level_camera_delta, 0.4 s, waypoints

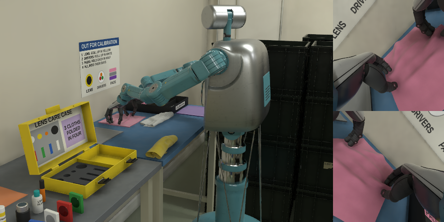R -215 626 2254, -1 100 1, -94 -1 33, 21, tips 16 32 123, 21 65 124, 4 70 125. L -285 625 2092, -1 100 0, 89 1 -46, 37, tips 15 -22 124, 21 -73 125, 4 -75 125. Base. Camera 1462, 0 26 97, 100 -1 0

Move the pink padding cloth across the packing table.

R500501500500500500483t500511498i500492499m500493499 L500502499500501500482t500496500i500503499m500503500 B500500500
